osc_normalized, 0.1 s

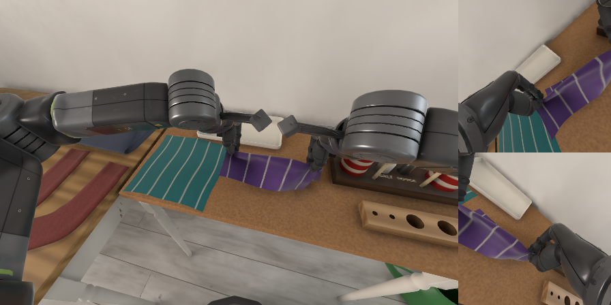R 485 -108 111, 0 0 -100, 100 -3 0, 0, tips 15 35 123, 22 46 124, 6 53 121, -10 43 56, -22 42 51. L 507 91 112, 0 -1 -100, -99 16 -1, 0, tips 19 -38 124, 28 -50 125, 6 -44 124, -10 -43 56, -22 -42 51. Base. Head 12 36. Camera 182 17 452, 66 16 -73, 20 -98 -4

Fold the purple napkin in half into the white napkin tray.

[0.005, 0.000, 0.057, 0.000, 0.000, 0.000, 1.00, 0.000, 0.000, 0.000, 0.000, 0.000, 0.000, 0.000, 0.000, 0.000, 0.000, 0.000, 0.000, 0.000, 0.000, 0.000, 0.000, 0.000, 0.053, 0.000, 0.000, 0.000, 1.00, 0.000, 0.000, 0.000, 0.000, 0.000, 0.000, 0.000, 0.000, 0.000, 0.000, 0.000, 0.000, 0.000, 0.000, 0.000, 0.000, 0.000, 0.000, 0.000, 0.000]
